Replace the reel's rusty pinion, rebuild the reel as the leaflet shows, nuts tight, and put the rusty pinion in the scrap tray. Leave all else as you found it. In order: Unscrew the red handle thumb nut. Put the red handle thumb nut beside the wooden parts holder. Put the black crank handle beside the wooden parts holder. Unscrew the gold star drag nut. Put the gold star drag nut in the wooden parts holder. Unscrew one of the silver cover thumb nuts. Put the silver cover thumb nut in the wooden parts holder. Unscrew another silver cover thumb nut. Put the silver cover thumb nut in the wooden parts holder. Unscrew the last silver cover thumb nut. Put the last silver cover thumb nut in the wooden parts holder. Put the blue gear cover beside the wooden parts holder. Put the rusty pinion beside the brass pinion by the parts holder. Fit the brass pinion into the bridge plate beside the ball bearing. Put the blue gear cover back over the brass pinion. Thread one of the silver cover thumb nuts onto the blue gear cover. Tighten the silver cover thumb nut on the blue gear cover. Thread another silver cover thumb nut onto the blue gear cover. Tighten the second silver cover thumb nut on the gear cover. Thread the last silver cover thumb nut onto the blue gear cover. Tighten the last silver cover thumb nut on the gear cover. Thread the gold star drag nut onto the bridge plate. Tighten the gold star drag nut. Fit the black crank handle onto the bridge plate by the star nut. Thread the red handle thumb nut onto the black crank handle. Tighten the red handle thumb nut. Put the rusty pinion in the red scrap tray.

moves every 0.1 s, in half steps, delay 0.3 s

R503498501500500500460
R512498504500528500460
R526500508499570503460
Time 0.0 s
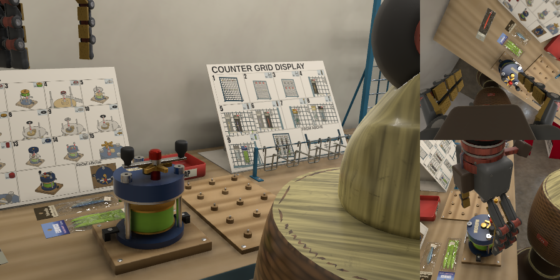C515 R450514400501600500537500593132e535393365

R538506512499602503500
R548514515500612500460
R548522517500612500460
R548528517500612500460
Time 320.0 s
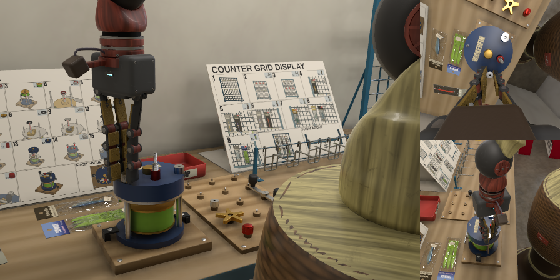C515 R473555408500600500573500432015e527402375

R503498501500610500507
R503498501500602500500
R503498501500566500500
R502496499501528502500
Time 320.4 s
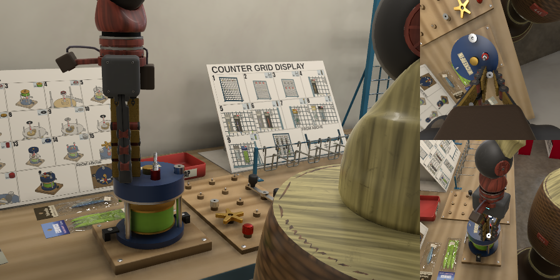C515 R473555408500600500504500400015e527402375

hold
hold
hold
R503498501
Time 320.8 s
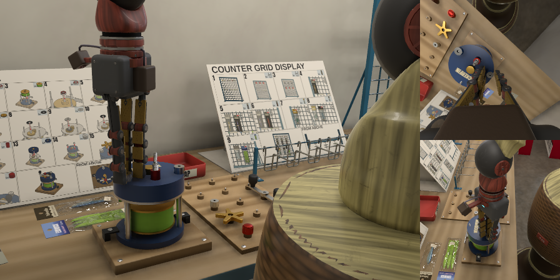C515 R473555408500600500465500406022e527402375

hold
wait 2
R502496499500454500500
R502496499500408500500
R502498499500382500500
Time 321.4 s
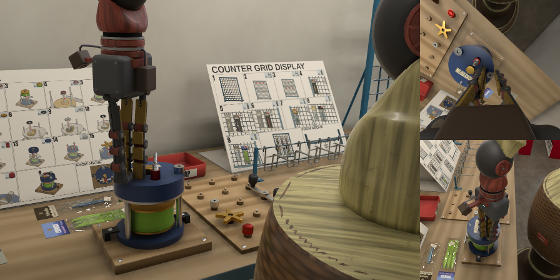C515 R473555408500600500465500406022e527402375

R503498501500382500500
R503498501500382500500
R503496501500382500500
R502496499502382499500
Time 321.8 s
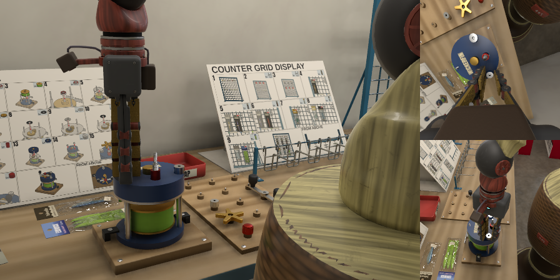C515 R473555408500600500526500403022e527402375

R502498499502382499500
R504498499500382500500
R503498501500382500500
R503496501500382500500
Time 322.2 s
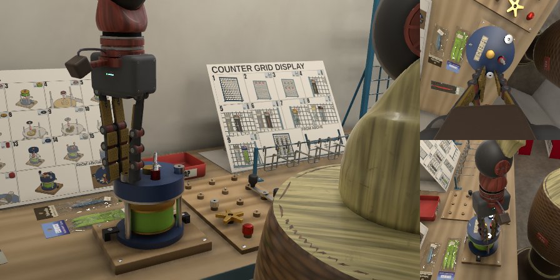C515 R473555408500600500589500454022e527402375

R503496501500380500500
R503498501500380500500
R503498501500382500500
R502498499500382500500
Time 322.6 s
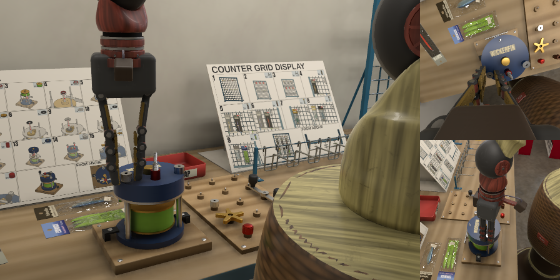C515 R473555408500600500594500535022e527402375

R502496499500382500500
R502496499502382499500
R503498501503382501500
R502498499500382500500
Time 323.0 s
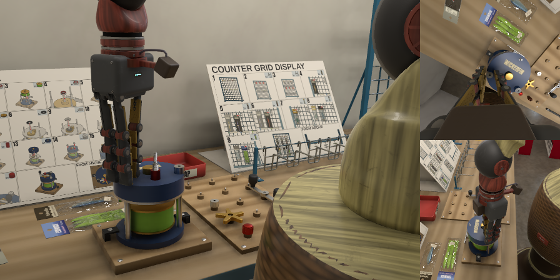C515 R473555408500600500537500593022e527402375

R502498499500382500500
R500496500500382500500
R502498499500382500500
R502496499500382500500
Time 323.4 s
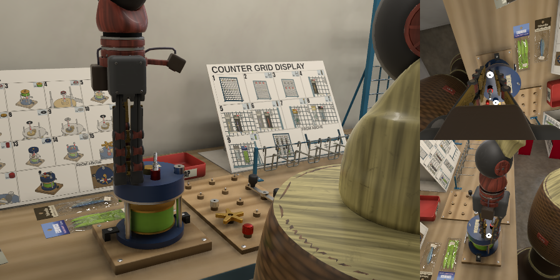C515 R473555408500600500456500590022e527402375

R502498499501382502487
R502496499501382502500
R504498501502388499500
R503496501502428499500
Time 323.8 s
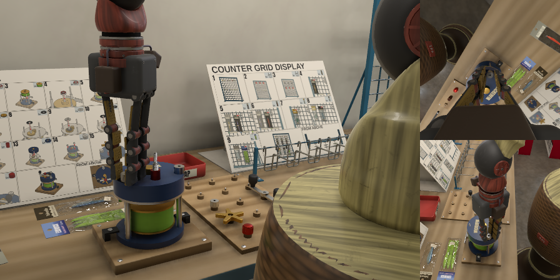C515 R473555408500600500404500528022e527402375

R502498499500470500500
hold
hold
hold
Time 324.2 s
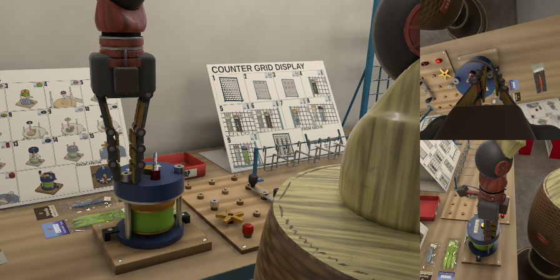C515 R473555408500600500406500466015e527402375

hold
R503498501500546500500
R503498501500594500500
R503498501500618500500
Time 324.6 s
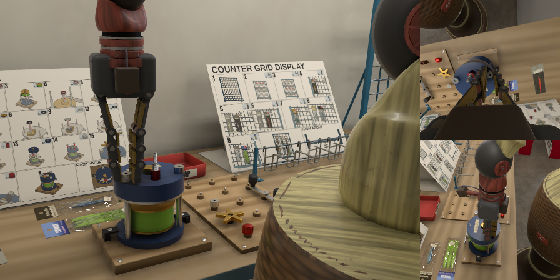C515 R473555408500600500406500465015e527402375

R503498501498618501500
R503498501498618501500
R502498499500618500500
R502498499500618500500
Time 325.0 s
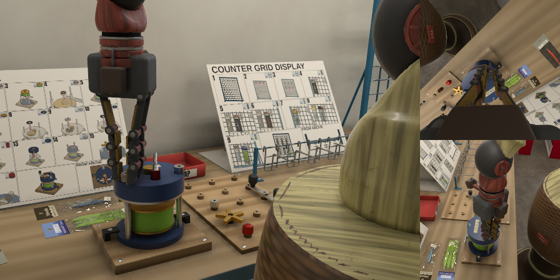C515 R473555408500600500403500526015e527402375

R502498499500618500500
R503498501498618501500
R503498501498618501500
R502498499498618501500
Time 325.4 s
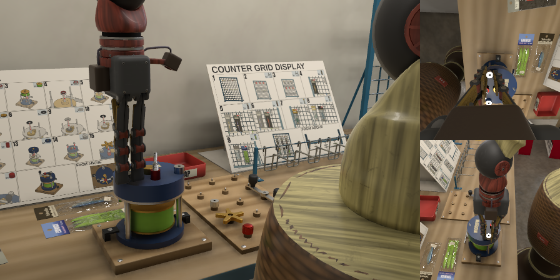C515 R473555408500600500454500589015e527402375

R502498499500618500500
R502498499500618500500
R502498499500620500500
R502498499501618502500
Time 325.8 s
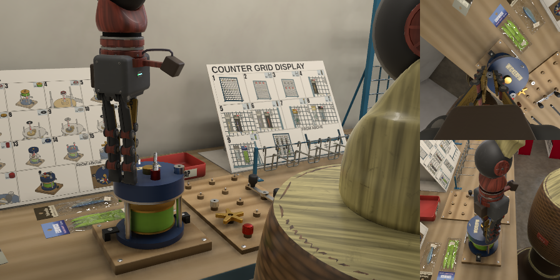C515 R473555408500600500535500594015e527402375

R502498499501618502500
R502498499498618501500
R503498501498618501500
R503498501501618502500
